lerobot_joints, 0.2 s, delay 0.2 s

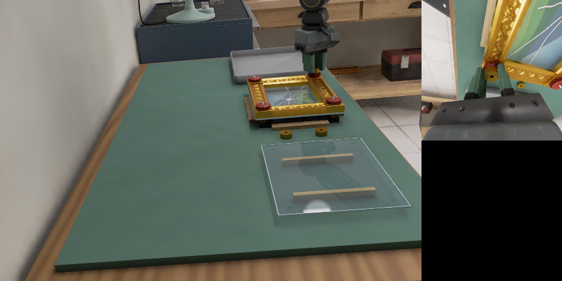R joints 10 16 110 0 54 37, 466 -73 90, 0 0 -100, 73 68 0, 25. Torso joints 431. Base. Camera 362 1163 448, 30 -86 -42, -95 -29 -8
{"j1.pos": 10.2, "j2.pos": 15.6, "j3.pos": 110.4, "j4.pos": 0.0, "j5.pos": 54.1, "j6.pos": 36.7, "grip.pos": 27, "t1.pos": 430.7, "forward.pos": 0.0, "left.pos": 0.0, "turn_left.pos": 0.0}

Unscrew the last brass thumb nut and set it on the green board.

{"j1.pos": 10.2, "j2.pos": 15.6, "j3.pos": 110.4, "j4.pos": 0.0, "j5.pos": 54.0, "j6.pos": -18.7, "grip.pos": 1, "t1.pos": 430.7, "forward.pos": 0.1, "left.pos": 0.0, "turn_left.pos": 0.0}
